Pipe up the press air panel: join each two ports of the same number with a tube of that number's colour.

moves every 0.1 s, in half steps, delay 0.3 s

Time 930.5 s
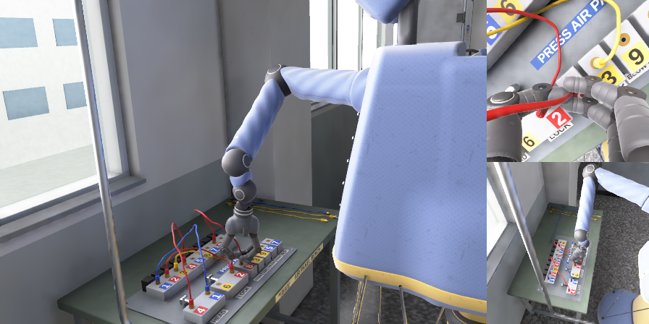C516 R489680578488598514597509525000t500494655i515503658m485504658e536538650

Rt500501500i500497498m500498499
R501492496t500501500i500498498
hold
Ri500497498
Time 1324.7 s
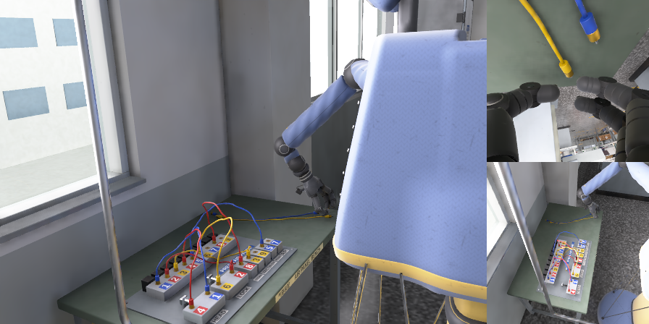C516 R587687693554584495543477587020t500478658i515520660m485520660e613537673

R502516499
R501512497
R501506497501500502500
R499500498
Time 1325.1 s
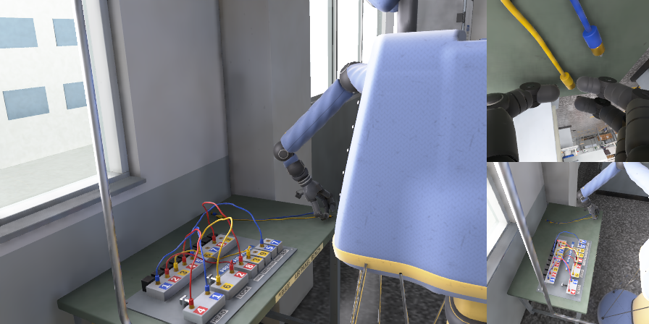C516 R587693693555584495544476586020t500478658i515520660m485520660e609540673

hold
Rt500499501
Rt500503501i500497500m500497500
Rt500505501i500496500m500495500
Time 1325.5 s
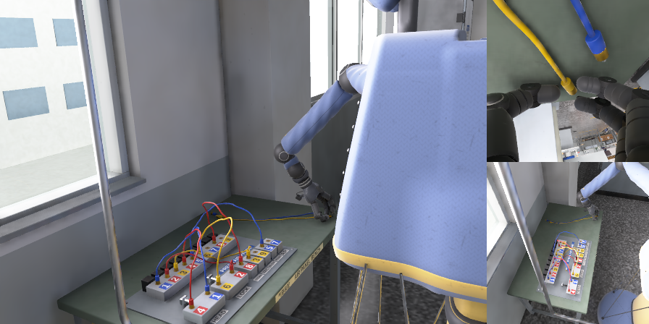C516 R587694693554584494545477587019t500479658i515520660m485520660e610541673

Ri500496501
Rt500504500i500496500m500495500
Rt500503500i500496500m500495500
Rt500503500i500496500m500495500
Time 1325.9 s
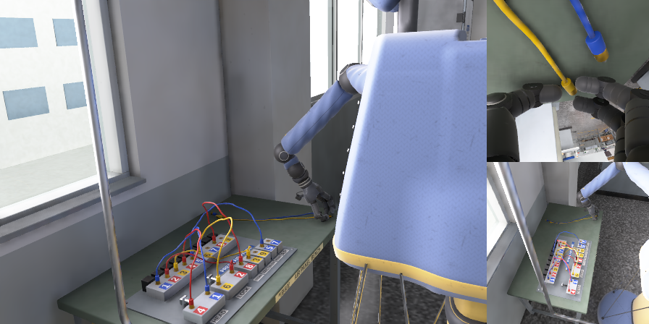C516 R587694693554584495545477586012t500483658i515518659m485516660e610541673

Rt500503500i500496501m500495500
Rt500503500i500496501m500495500
Rt500504500i500496501m500496500
Rt500504500i500499500
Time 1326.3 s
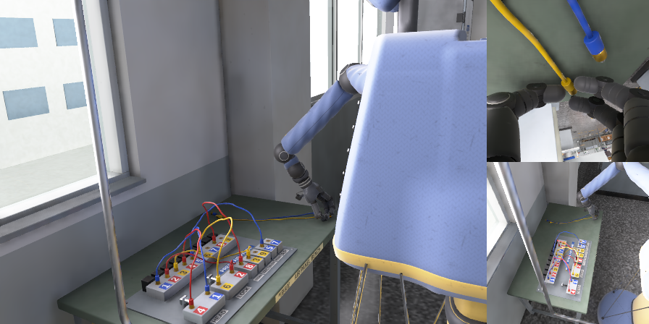C516 R587694694554584495545476586005t500486659i515516659m485511660e610541673

Rt500506495i500494497m500496497
Rt500513489i500487493m500490493
Rt500520484i500480489m500485489
Rt500519485m500488492
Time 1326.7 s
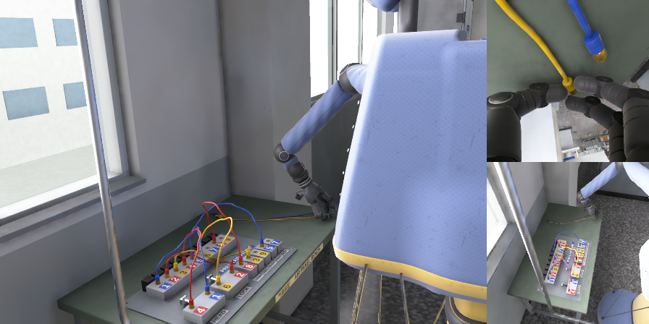C516 R587694693554584495545476586001t500489659i515517660m485507659e610541673

Rt500518487i500479490m500489494
hold
hold
Rt500518487i500478489m500489493
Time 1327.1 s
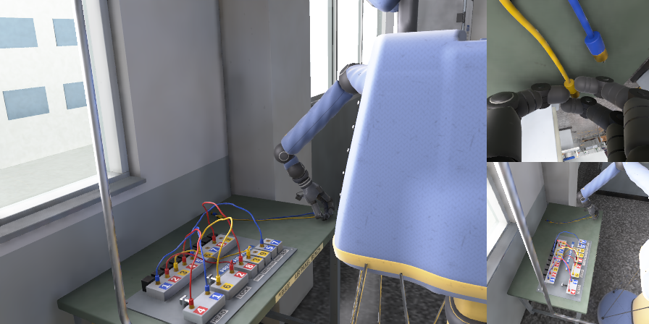C516 R587694693554584495545476586000t500491657i515516659m485500656e610541673

hold
R501488496501500502500t500517489i500481491m500491495
R499472496505500503500t500515490i500482492m500493495
R495452497516500510500t500513491i500484492m500494496
R490432495529500520500t500510494i500486494m500497498
R484418495537500526500t500509494
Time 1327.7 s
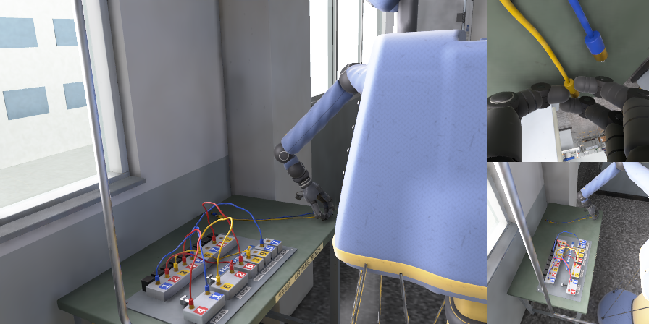C516 R587693693553585496545476586000t500491657i515516660m485500656e613539673

R474406496540498527500t500510493
R461402497537496524500t500512492i500485493m500495497
R442398503530496522500i500484492
R429396507522496518500t500513492m500494497
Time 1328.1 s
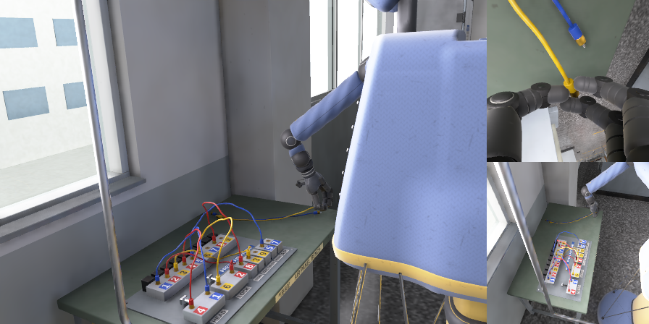C516 R583678694539591517549464579000t500490658i515516660m485501657e639533670

R429402507515496514500
R430408505510498512500
R430408505507498510500e474454504
R425404507510496512500e467438502
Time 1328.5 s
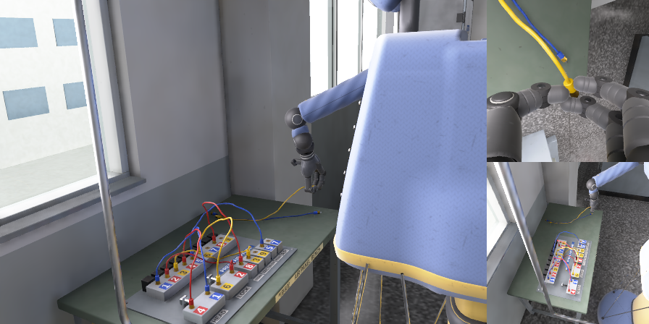C516 R570655696523590536553457573000t500491658i515516660m485500657e648531668

R420402506510496512500e466442500
R412392506508496512500e464444499
R408394508504496511500t500511493i500485492m500495497e458444500
R408408508501496510500t500510494i500486493m500496498e452452500
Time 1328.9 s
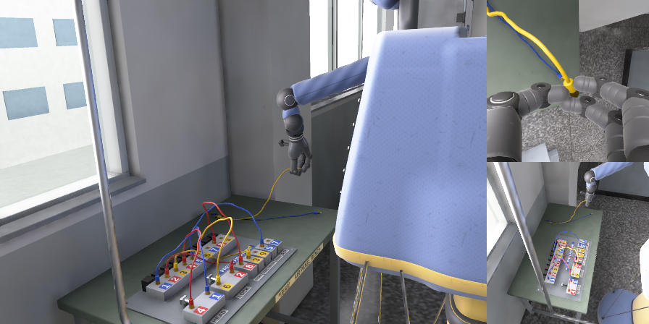C516 R554636698514589542556457571000t500491658i515516660m485500657e642520668

R402412509499496509500t500508495i500487494m500498498e445454498
R400416510496496508500e441456498
R397420511492496507500e432454496
R392426510487496506500e420454493
